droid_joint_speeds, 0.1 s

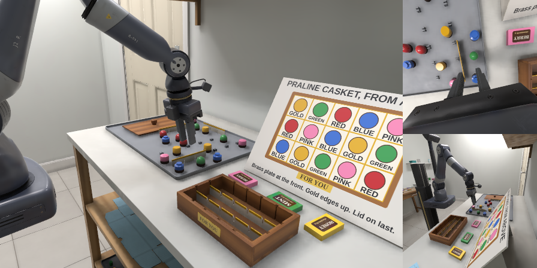R joints 21 36 89 5 45 -25, 518 -162 97, 18 -1 -98, 2 -100 1, 30. Torso joints 426. Base. Camera 9 -754 393, 65 68 -34, 72 -69 1

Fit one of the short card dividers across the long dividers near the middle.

[-0.18, 0.15, 0.01, -0.07, -0.22, 0.51, 0.73, 0.000, 0.000, 0.000, 0.00]
